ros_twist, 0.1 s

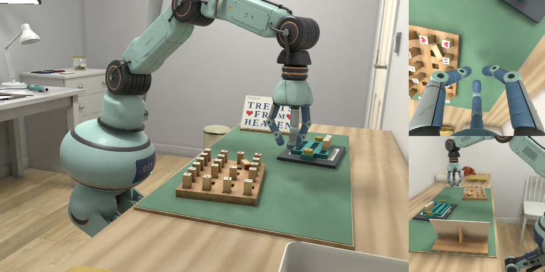R 547 -262 107, 0 0 -100, 97 -22 0, 24, tips 0 -20 146, 17 10 147, -17 10 147. Base. Camera 652 -1195 345, -31 92 -24, 94 33 3

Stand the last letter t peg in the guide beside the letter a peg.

twist: {linear: {x: -0.085, y: -0.238, z: -0.007}, angular: {x: 0.01, y: 0.00, z: -1.68}}
gripper: {position: 0.024}
thumb: {thumb_x: 0.000, thumb_y: 0.000, thumb_z: 0.000}
index: {index_x: 0.000, index_y: 0.000, index_z: 0.000}
middle: {middle_x: 0.000, middle_y: 0.000, middle_z: 0.000}
cmd_vel: {linear: {x: 0.000, y: 0.000}, angular: {z: 0.00}}
